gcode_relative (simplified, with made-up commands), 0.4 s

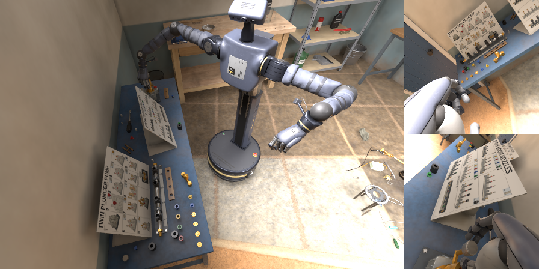R 395 -603 962, 0 1 -100, 72 69 0, 29, tips 14 25 124, 24 69 125, 6 69 125, -10 40 60, -22 40 55. L 419 460 1154, 0 0 -100, -88 48 0, 23, tips 17 -21 106, 16 -73 108, 6 -44 74, -10 -40 66, -21 -39 60. Base. Camera 998 563 1860, -45 -45 -77, -68 73 -4

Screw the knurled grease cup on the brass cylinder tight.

T1 G91 G1 X0.9 Y-0.2 Z0.2 A-0.2 B-0.2 C22.2 S29.9
T1 M100 (index) -0.9 1.2 0.1
T1 M100 (ring) 0.1 0.0 3.5
T1 M100 (little) -0.4 0.1 1.4
T2 G91 G1 X0.0 Y0.0 Z0.0 A0.0 B0.0 C0.0 S22.9
